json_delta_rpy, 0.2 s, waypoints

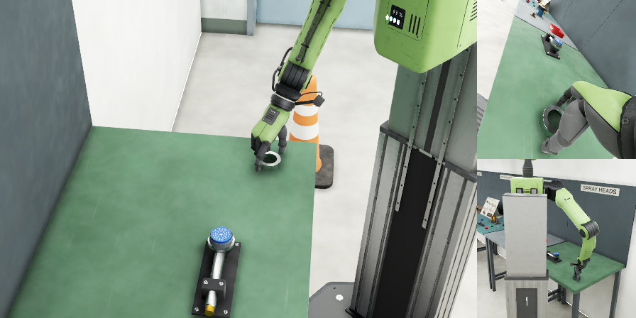R 92 -344 19, 0 0 -100, 100 6 0, 53, tips 15 0 125, 15 93 126, 6 43 74, -10 40 66. Camera 1124 596 1207, -53 -54 -65, -72 70 0

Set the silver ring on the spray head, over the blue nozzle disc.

{"arm": {"position": {"x": -0.3, "y": 0.0, "z": -1.4}, "rotation": {"roll": 0.0, "pitch": 0.0, "yaw": -0.5}, "grip": 0.52, "thumb": {"thumb_x": 0.0, "thumb_y": 2.1, "thumb_z": 0.0}, "index": {"index_x": 0.1, "index_y": -0.5, "index_z": 0.0}, "middle": {"middle_x": 0.0, "middle_y": 0.3, "middle_z": 0.5}, "ring": {"ring_x": 0.0, "ring_y": 0.0, "ring_z": 0.1}}}
